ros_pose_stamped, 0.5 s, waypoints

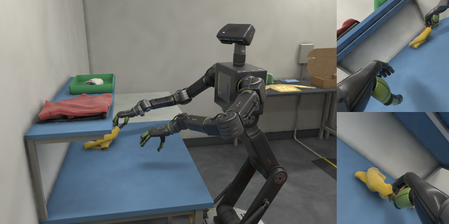R 657 -312 903, 44 -5 -90, 90 -7 44, 4, tips 15 41 123, 21 60 125, 4 59 125, -13 54 122, -28 56 109. L 514 103 947, 33 -13 -94, -87 34 -35, 67, tips 15 -6 124, 21 -88 125, 4 -88 125, -12 -89 122, -27 -89 109. Base. Camera 719 1440 1574, -20 -93 -31, -98 22 -1
right_pose: {position: {x: 0.6567, y: -0.3117, z: 0.9030}, orientation: {x: 0.717, y: 0.659, z: 0.148, w: 0.170}}
right_gripper: {position: 0.0038}
right_thumb: {thumb_x: 0.0148, thumb_y: 0.0406, thumb_z: 0.1227}
right_index: {index_x: 0.0210, index_y: 0.0602, index_z: 0.1254}
right_middle: {middle_x: 0.0039, middle_y: 0.0587, middle_z: 0.1249}
right_ring: {ring_x: -0.0128, ring_y: 0.0539, ring_z: 0.1218}
right_little: {little_x: -0.0277, little_y: 0.0561, little_z: 0.1094}
left_pose: {position: {x: 0.5139, y: 0.1030, z: 0.9469}, orientation: {x: -0.553, y: 0.813, z: -0.150, w: 0.100}}
left_gripper: {position: 0.0673}
left_thumb: {thumb_x: 0.0149, thumb_y: -0.0057, thumb_z: 0.1243}
left_index: {index_x: 0.0211, index_y: -0.0878, index_z: 0.1255}
left_middle: {middle_x: 0.0041, middle_y: -0.0882, middle_z: 0.1252}
left_ring: {ring_x: -0.0125, ring_y: -0.0891, ring_z: 0.1218}
left_little: {little_x: -0.0267, little_y: -0.0890, little_z: 0.1092}
base: {forward: 0.0000, left: 0.0000, turn_left: 0.000}

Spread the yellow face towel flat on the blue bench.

right_pose: {position: {x: 0.6604, y: -0.3161, z: 0.8990}, orientation: {x: 0.718, y: 0.659, z: 0.148, w: 0.166}}
right_gripper: {position: 0.0000}
right_thumb: {thumb_x: 0.0162, thumb_y: 0.0485, thumb_z: 0.1198}
right_index: {index_x: 0.0211, index_y: 0.0532, index_z: 0.1230}
right_middle: {middle_x: 0.0040, middle_y: 0.0559, middle_z: 0.1238}
right_ring: {ring_x: -0.0128, ring_y: 0.0538, ring_z: 0.1218}
right_little: {little_x: -0.0276, little_y: 0.0560, little_z: 0.1094}
left_pose: {position: {x: 0.5175, y: 0.0983, z: 0.9455}, orientation: {x: -0.554, y: 0.814, z: -0.146, w: 0.099}}
left_gripper: {position: 0.0675}
left_thumb: {thumb_x: 0.0150, thumb_y: -0.0054, thumb_z: 0.1240}
left_index: {index_x: 0.0210, index_y: -0.0882, index_z: 0.1250}
left_middle: {middle_x: 0.0040, middle_y: -0.0879, middle_z: 0.1252}
left_ring: {ring_x: -0.0125, ring_y: -0.0887, ring_z: 0.1218}
left_little: {little_x: -0.0280, little_y: -0.0913, little_z: 0.1081}
base: {forward: 0.0008, left: -0.0007, turn_left: 0.000}
